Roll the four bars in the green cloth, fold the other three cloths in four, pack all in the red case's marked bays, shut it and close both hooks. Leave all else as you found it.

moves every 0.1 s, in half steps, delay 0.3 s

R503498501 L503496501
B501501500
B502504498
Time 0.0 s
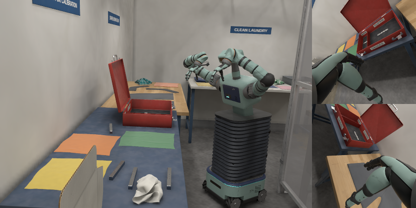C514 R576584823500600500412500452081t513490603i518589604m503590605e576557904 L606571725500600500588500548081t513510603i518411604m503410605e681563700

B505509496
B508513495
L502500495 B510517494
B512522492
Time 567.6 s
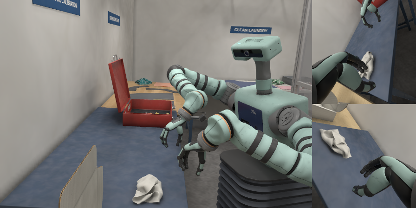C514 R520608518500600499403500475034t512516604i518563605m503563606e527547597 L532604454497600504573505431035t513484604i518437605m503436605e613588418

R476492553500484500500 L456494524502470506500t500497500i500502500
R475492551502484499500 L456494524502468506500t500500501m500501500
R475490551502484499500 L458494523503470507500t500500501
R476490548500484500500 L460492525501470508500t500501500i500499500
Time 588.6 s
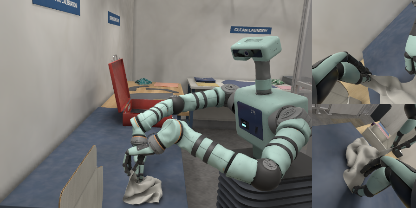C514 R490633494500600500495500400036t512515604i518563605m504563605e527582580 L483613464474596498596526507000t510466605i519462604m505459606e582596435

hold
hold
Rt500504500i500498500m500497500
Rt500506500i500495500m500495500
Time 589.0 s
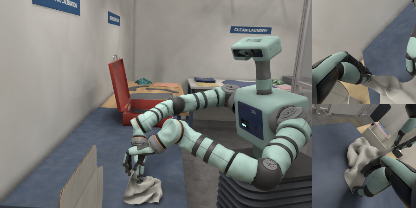C514 R490633494500600499495499400036t512515604i517564605m504563605e527582580 L483613464474596498596526507000t510466605i519462604m505459606e582596435

Rm500495500
Rt500505500m500495500
Rt500504500i500496500m500495500
Rt500504500i500496500m500495500
Rt500504500i500496500m500495500
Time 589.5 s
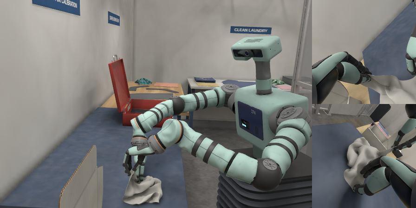C514 R490633494500600499495499400027t513520604i517561605m504559605e527582580 L483613464474596498596526507000t510466605i519462604m505459606e582596435

Rt500504500i500496500m500495500
Rt500504500i501496500m500495500
Rt500504500i501496500m500495500
Rt500504500m500495500
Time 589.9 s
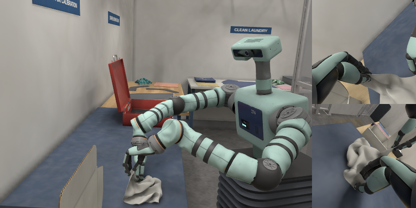C514 R490633494500600499495499400018t513524605i517557605m504553605e527582580 L483613464474596498596526507000t510466605i519462604m505459606e582596435

Rt500505500i500497501m500495500
Rt500505500i500497501m500495500
Rt500505500i500497501m500495500
Rt500505500i500495500m500494500
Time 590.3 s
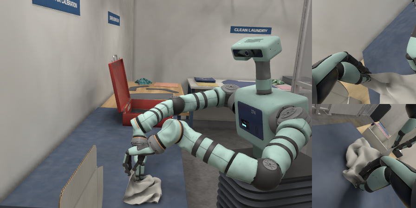C514 R490633494500600499495499400009t513528605i518552605m504547605e527582580 L483613464474596498596526507000t510466605i519462604m505459606e582596435

Rt500505500i500495500m500494500
Rt500506500i500495500
Rt500504499i500495499m500499499
Rt500503499i500494499m500500499
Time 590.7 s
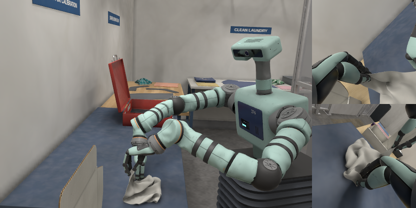C514 R490633494500600499495499400000t513533605i518547605m504542606e527582580 L483613464474596498596526507000t510466605i519462604m505459606e582596435

Ri500494499
Rt500507498i500498499m500497499
Rt501512496i499496498m500496498
Rt501516495i499494497m500495498
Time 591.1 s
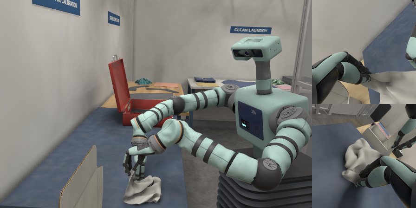C514 R490633494500600500495500400000t513532606i518543606m503542606e527582580 L483613464474596498596526507000t510466605i519462604m505459606e582596435

Rt501517494i499493497m501494497
hold
hold
hold
hold
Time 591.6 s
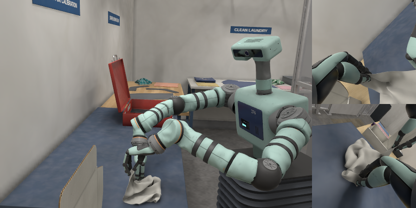C514 R490633494500600500495500400000t513533605i518544605m503542606e527582580 L483613464474596498596526507000t510466605i519462604m505459606e582596435

R500496506 L501496502499500498500
R499486509 L501494502
R498474512 L503492503501500497500
R499464513 L506490504
R501460514 L506490504499500498500
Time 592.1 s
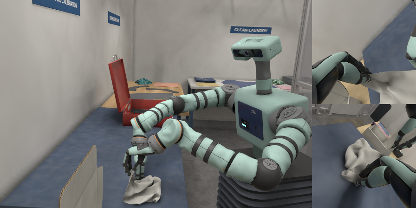C514 R490633494500600500495500400000t513533605i518544606m504542606e527582580 L483613464474597498596526507000t510466605i519462604m505459606e582596435

R501460514500498500500 L503490503
R498458516 L503490501499498498500
R496458517 L503490503500498496500
R495458519e497476508 L504486505
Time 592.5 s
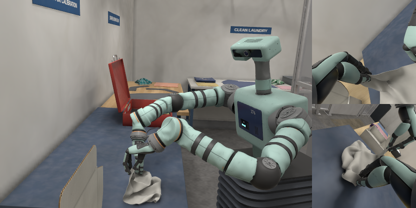C514 R489627496500600500495500400000t513533605i518544606m504542606e525579583 L484611464476597498597524507000t510466605i519462604m505459606e581595435

R496458521500498500500 L505480507501498497500
R493456526 L504472509499496498500
R491452527500498500500 L505468513499496496500
R488450530 L505462517500496496500
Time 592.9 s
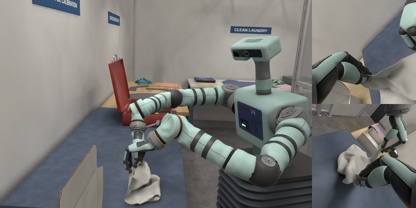C514 R488618499500600500496500400000t513533605i518544606m504542606e524574586 L484610464478598498597522508000t510466605i519461604m505459606e580593435

R489452532500498500500 L505458517500496496500
R489450532 L505454517500496496500
R487450533500498500500 L506454519500496496500
R487450533 L504454522501496497500
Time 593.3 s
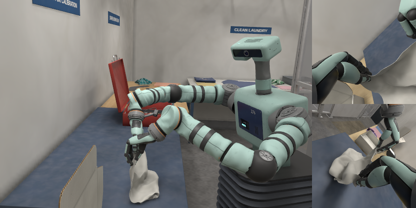C514 R486609505500600500497500400000t513533605i518544606m504542606e523569590 L485603466481598498597520511000t510466605i519461604m505459606e578589436

R489452532500498500500 L504452522501496497500
R489452532 L504454520500496496500
R490452530t501515495 L503456518500496496500
R491452527 L503458518500496496500
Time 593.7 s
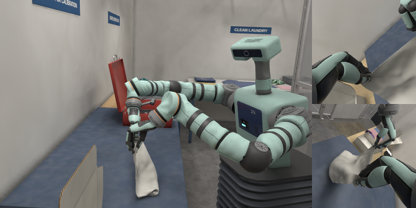C514 R483598511500600500498500400000t513533605i518544606m504543606e523564594 L485594470483599498598517514000t510466605i519461604m505459606e574583438

R493452526 L503458518500496496500
R493450526 L502454521500496494500
R491448527 L502452521500496494500
R492450529e505470491 L502454521500496496500
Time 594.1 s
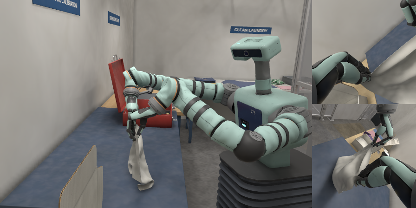C514 R480588518500600500499500400000t513534605i518544606m504544607e523560596 L486585474487599498598513517000t511466605i519461604m505459606e570577442

R494448528 L502454521500496496500
R493448526 L504454522501496493500
R495452526502500499500 L504454520
R494454524e509486473 L501456519500498496500
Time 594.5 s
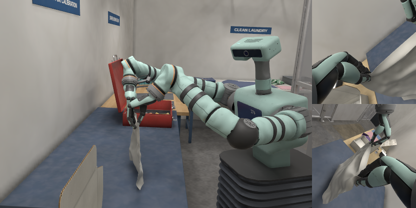C514 R478577523500600500499500400000t513534605i518544606m504545607e525554597 L485576479491600498598509520000t511466605i519461604m505459606e566569447

R494456524e508490471 L503458518500496494500
R496458521e510488470 L502462516500496496500
R497462520 L502464516500498496500e492472529
R497468519 L503470512500498496500
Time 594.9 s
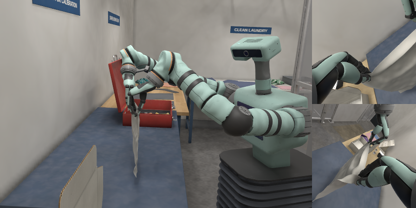C514 R476567528500600500500500400000t512534605i518545606m504546607e526549594 L486566484496600499597505522000t511466605i519461604m505459607e563561453

R502468516e513484467 L506470510
R506490510 L508488503500498500500
hold
L499498496500500500500
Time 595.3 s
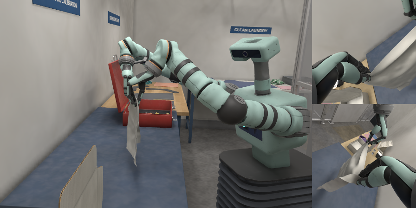C514 R474558532501600499500499400000t512534605i518545606m504546608e529543589 L485559488500600500597500524000t511465605i519461605m505459607e562554459

hold
hold
hold
hold
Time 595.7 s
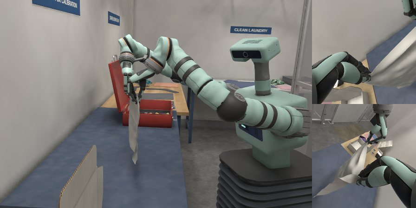C514 R474557532501600500500500400000t512534605i518545606m504546608e530543587 L485558489500600500597500525000t511465605i519461605m505459607e561553460

hold
hold
hold
hold
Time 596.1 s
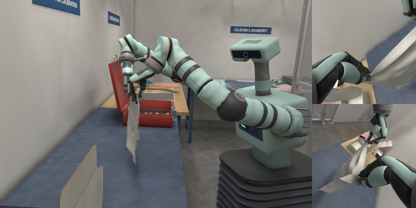C514 R474557532500600500500500400000t512534605i518545606m504546608e530543587 L486557489500600500597500525000t511465605i519461605m505459607e561553460

hold
hold
hold
hold
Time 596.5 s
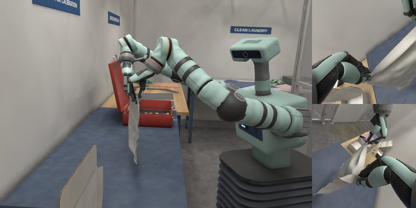C514 R474557532500600500500500400000t512534605i518545606m504546608e530543587 L485557489500600500597500525000t511465605i519461605m505459607e561553460

hold
hold
hold
hold
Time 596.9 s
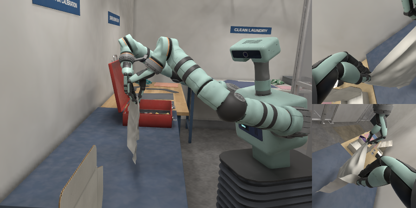C514 R474557532500600500500500400000t512534605i518545606m504546608e530543587 L485557489500600500597500525000t511465605i519461605m505459607e561553460

hold
hold
hold
hold
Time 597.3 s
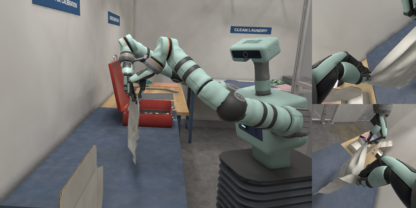C514 R474557532500600500500500400000t512534605i518545606m504546608e530543587 L485557489500600500597500525000t511465605i519461605m505459607e561553460

hold
R504502505500498506500
R503502503501496513500 L501500497
R503504503500494517500 L499502496
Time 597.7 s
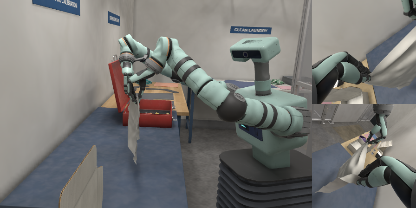C514 R474557532500600500500500400000t512534605i518545606m504546608e530543587 L485557489500600500597500525000t511465605i519461605m505459607e561553460

R501506504499492520500 L497502497
R501504504498490522500 L497504497
R501504502497488525500 L499504496
R500504500498488527500 L497504497
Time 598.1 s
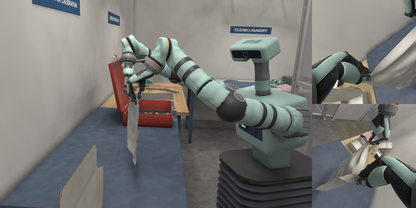C514 R473558532491600500504500400000t512534605i518545606m504546608e528545592 L485558488500600500597500525000t511465605i519461605m505459607e561554460

R500506500498488527500 L497502497
R498506501496488527500 L497502497
R498506501496488527500 L496504495
R498506501495488526500 L496504495
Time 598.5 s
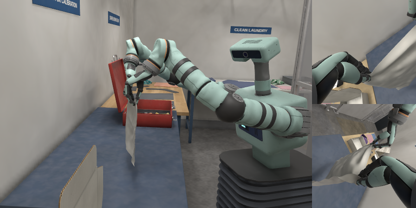C514 R472559532472596496512500401000t512534605i518545606m504546608e526549600 L483559488500600500597500525000t511465605i519461605m505459607e560554461

R500506500495490526500 L497504497
R500504500494490524500 L497502499
R499504503496490521500 L499502498
R501502502496492517500 L499502498
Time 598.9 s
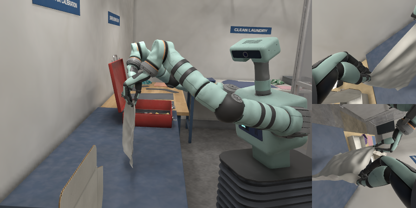C514 R471560531454588490521500402000t512534605i518545606m504545607e524554607 L482560488500600500597500525000t511465605i519461605m505459607e560555462

R500502500495494515500 L499502496
hold
hold
hold
